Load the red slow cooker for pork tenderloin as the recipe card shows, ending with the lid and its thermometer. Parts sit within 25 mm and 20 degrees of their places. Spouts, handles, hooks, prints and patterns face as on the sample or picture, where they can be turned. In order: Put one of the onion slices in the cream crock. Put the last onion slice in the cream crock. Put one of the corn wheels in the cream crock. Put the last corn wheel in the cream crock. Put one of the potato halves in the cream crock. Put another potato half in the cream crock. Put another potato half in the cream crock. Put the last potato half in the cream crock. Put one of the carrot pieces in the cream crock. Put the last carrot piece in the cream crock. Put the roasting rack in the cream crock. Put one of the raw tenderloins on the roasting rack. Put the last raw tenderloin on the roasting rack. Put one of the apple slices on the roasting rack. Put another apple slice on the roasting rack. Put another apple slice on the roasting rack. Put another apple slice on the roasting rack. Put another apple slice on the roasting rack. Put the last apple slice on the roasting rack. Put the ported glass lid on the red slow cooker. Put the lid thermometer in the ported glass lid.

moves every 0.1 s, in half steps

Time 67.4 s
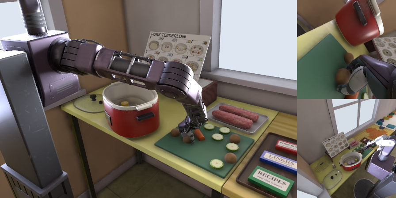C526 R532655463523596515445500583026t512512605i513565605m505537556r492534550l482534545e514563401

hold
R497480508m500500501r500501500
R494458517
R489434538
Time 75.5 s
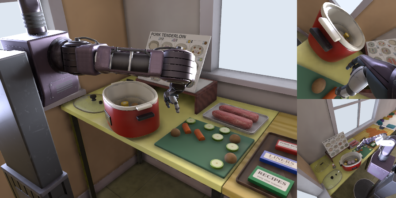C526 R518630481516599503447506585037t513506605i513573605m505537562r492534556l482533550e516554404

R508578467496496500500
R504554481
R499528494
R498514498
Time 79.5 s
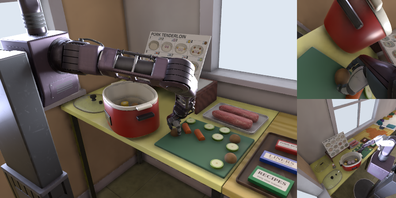C526 R519654477515599502446507584025t513513604i513565605m505537554r492533549l482533544e517563412

R494436513498502498500
R489410524498504498500m500501499r500501499l500501499e502454484
R486394534498506498500e502450488
R483386540496508499500e501458490
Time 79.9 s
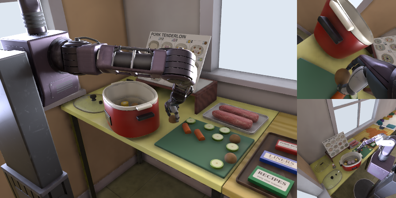C526 R518636481517599500448508585025t513513604i513565605m505538553r492534548l482534543e517555409

R481388545496510499500e501466496
R476390547496510499500r499501499l500501499
R464398551496510499500
R448410551496510499500
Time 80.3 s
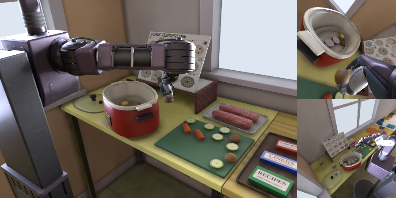C526 R513616490518598496454512588025t513513604i513565605m505538553r491535547l482535543e517549409

R430430551496510497500
R415458547496510497500r500501499
R405490542496510499500e509484569
R406518538496512499500
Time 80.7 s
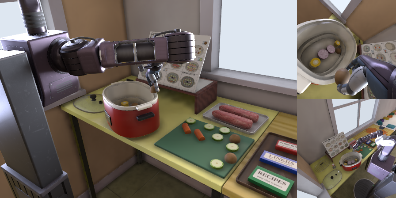C526 R496609499520598492460515591025t513513604i513565605m505538553r491536547l482535542e519545420

R417546533494512499500
R439572524494514499500
R460592517496512500500
R475604511496512499500
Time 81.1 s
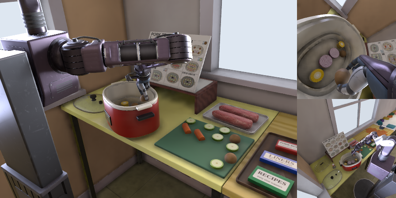C526 R486624504519597487468519593025t513513604i513565605m505538553r491536547l482535542e520550435

R485594508496508499500
R491570505498506498500
R494542503
R498522500
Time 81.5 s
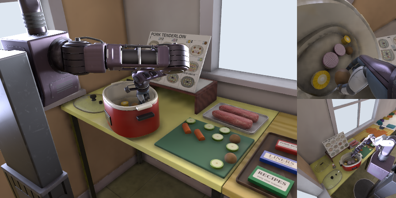C526 R484636505520597484472521594025t513513604i513565605m505538553r491536547l482535542e518559441

hold
R498502498
hold
hold
hold
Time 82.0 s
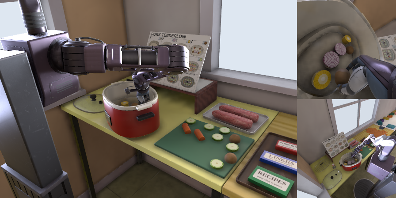C526 R484637504520597484472521594025t513513604i513565605m505538553r491536547l482535542e518560441

R498514500e500502502
R498530500e497514506
R498536500e497516506
R498530500
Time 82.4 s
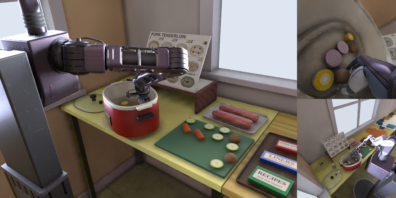C526 R485642504520597484472521594025t513513604i513565605m505538553r491536547l482535542e518562442

R498526500t502512498
R498522500t502509499i501490499
R498514500t500503500i500497500
Rt499499500i500501500
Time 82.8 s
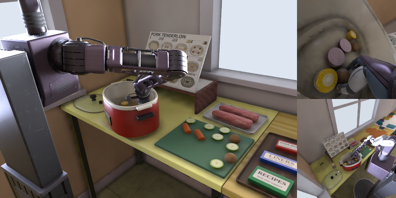C526 R484646504520597484472521594026t514512605i512565605m505538553r491536547l482535542e517565443

Rt499497500i500504500
Rt499496500i500506500
Rt499494500i500509500m500499504r500500503l500499501
Ri500510500m500499506r500499503l500499504
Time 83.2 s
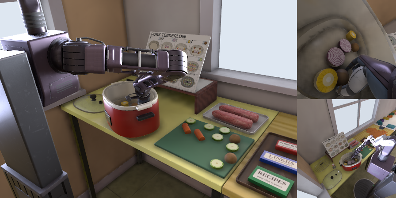C526 R484646504520597485472521594033t513507605i512569605m505537555r491536548l482534543e517565443

Rt500497500i501509500m500499506r500498506
R498502500i501508500m500500505r500500504l501499505
Rm500500504r500500503
Ri500507500r500500502l501500503
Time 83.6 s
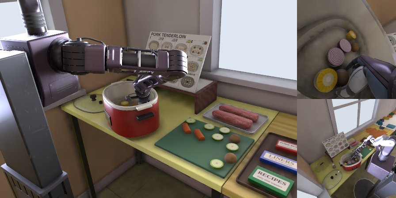C526 R484646504520597485472520594037t513505604i513573606m505536562r492534553l482533549e517565443

hold
Ri500506499r500500502
Rr500500501l500500501
hold
Rr500499501
R498490500i501503500
R500468500498502500500
